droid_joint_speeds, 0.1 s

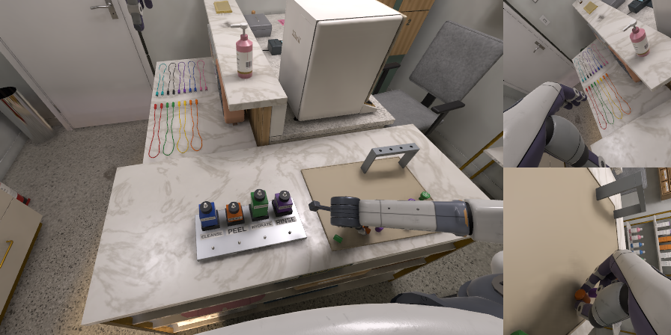R joints 38 65 -84 114 20 -100 99, 342 -429 24, -36 -35 -86, 69 -72 1, 5, tips 15 31 124, 16 58 126, 6 44 72, -10 40 64, -21 39 58. L joints 106 21 -65 78 66 -102 51, 620 80 560, 0 0 -100, -100 0 0, 96, tips 15 12 123, 21 -106 124, 4 -106 125, -13 -107 122, -28 -104 102. Torso joints 802. Base. Camera 125 -16 688, 62 -13 -77, -20 -98 0

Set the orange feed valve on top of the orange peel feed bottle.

[0.01, 0.02, 0.00, 0.04, -0.02, 0.00, -0.03, 1.00, 0.000, 0.000, 0.000, 0.000, 0.000, 0.000, 0.000, 0.001, -0.011, 0.000, 0.000, -0.011, 0.000, 0.000, 0.000, 0.00, 0.00, 0.00, 0.00, 0.00, 0.00, 0.00, 0.00, 0.000, 0.000, 0.000, 0.000, 0.000, 0.000, 0.000, 0.000, 0.000, 0.000, 0.000, 0.000, 0.000, 0.000, 0.000, 0.000, 0.000, 0.000, 0.00]
